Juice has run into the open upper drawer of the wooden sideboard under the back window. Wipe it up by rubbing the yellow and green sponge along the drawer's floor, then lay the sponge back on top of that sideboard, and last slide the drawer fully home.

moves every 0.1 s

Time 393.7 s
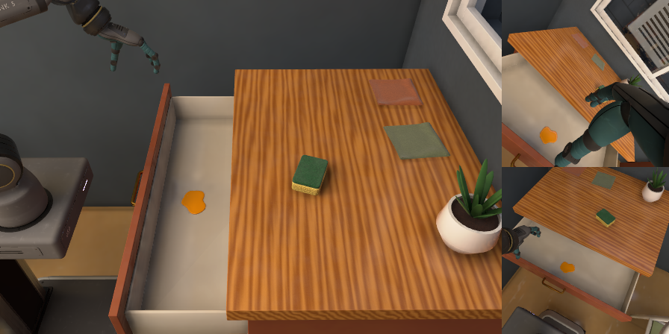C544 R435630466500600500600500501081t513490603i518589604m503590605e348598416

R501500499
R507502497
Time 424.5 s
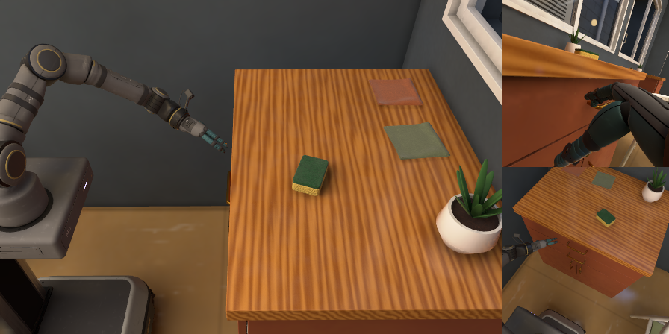C544 R476706487568573501540463416081t513489603i521590604m503590605e375638481

R467492499
R476494499
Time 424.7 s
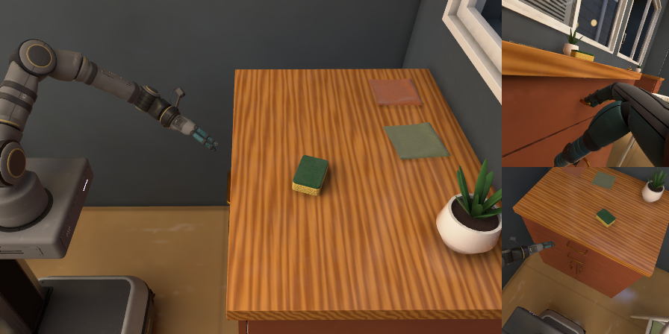C544 R470705487568573501541463417081t513489603i518586605m503590605e370635480

R486497499
Ri500503499
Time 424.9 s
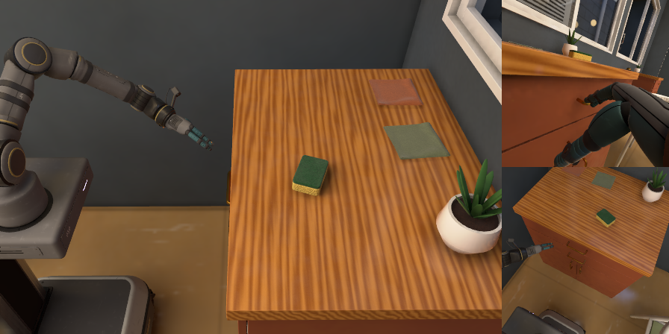C544 R467704487568573501541463417081t513489603i518586605m503590605e368633480

hold
hold
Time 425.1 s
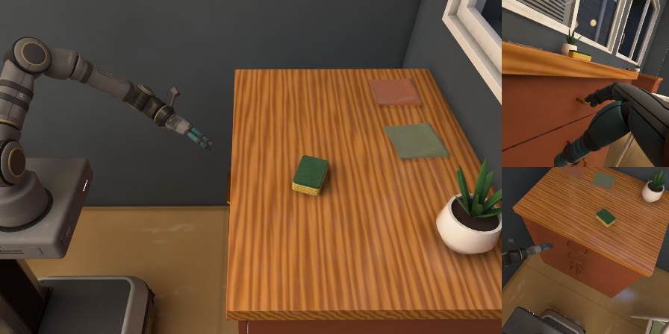C544 R467704487568573500540463416081t513489603i518587605m503590605e368633480

hold
hold
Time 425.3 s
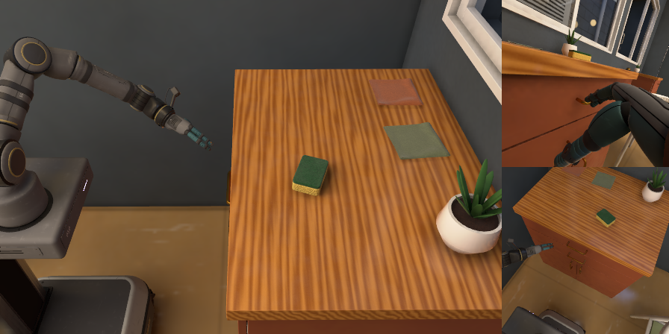C544 R467704487568573500540463416081t513489603i518588605m503590605e368633480

hold
hold
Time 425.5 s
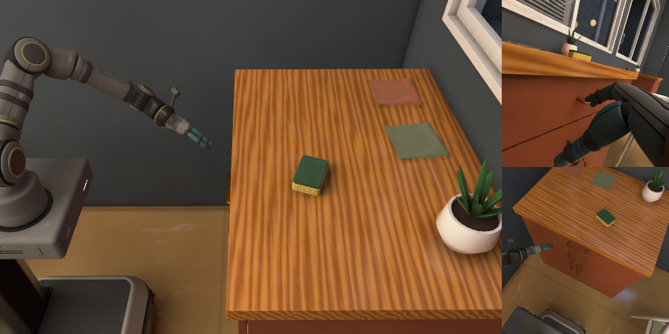C544 R467704487568573500540463416081t513489603i518588605m503590605e368633480

hold
hold
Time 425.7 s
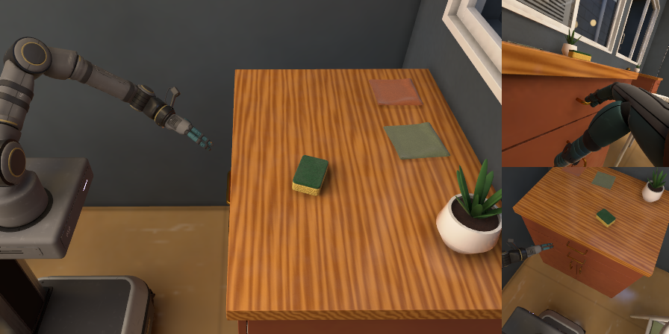C544 R467704487568573500540463416081t513489603i518588605m503590605e368633480

hold
hold
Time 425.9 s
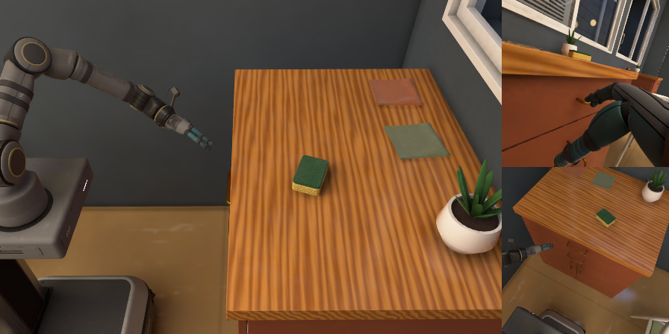C544 R467704487568573500540463416081t513489603i518588605m503590605e368633480

hold
hold
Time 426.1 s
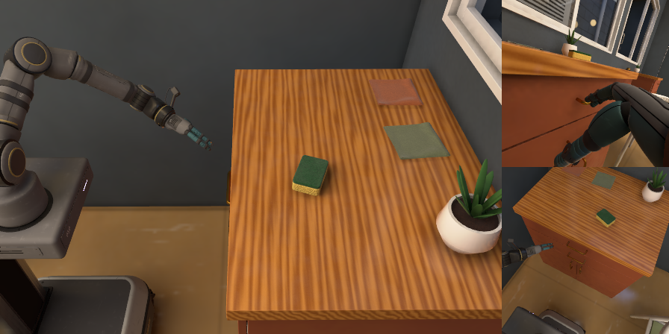C544 R467704487568573500540463416081t513489603i518588605m503590605e368633480

hold
hold
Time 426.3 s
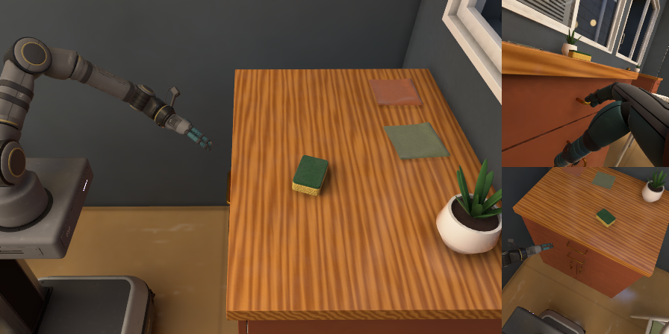C544 R467704487568573500540463416081t513489603i518588605m503590605e368633480

done
